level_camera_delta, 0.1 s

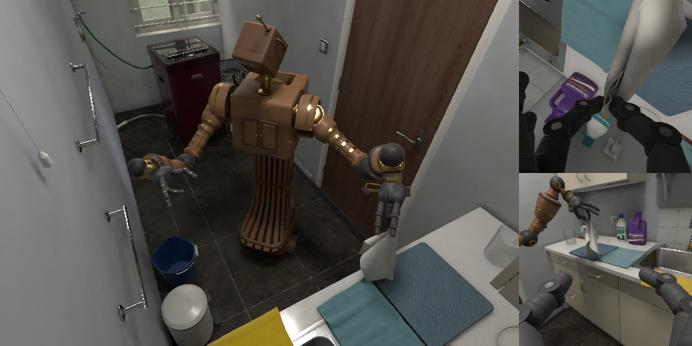R -276 770 793, 92 0 -40, -40 0 -92, 70, tips 0 -44 145, 23 102 129, 0 43 147, -23 103 129. L 432 787 607, 5 79 -61, 64 44 63, 0, tips 0 11 146, 23 -82 143, 0 -5 148, -23 -82 143. Camera 1998, -1 67 74, 100 1 0

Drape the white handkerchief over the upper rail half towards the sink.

R500500500500500500501t500500500i500500500m500500500r500500500 L451492498494488520501t500475486i500503502m500537475r500503502
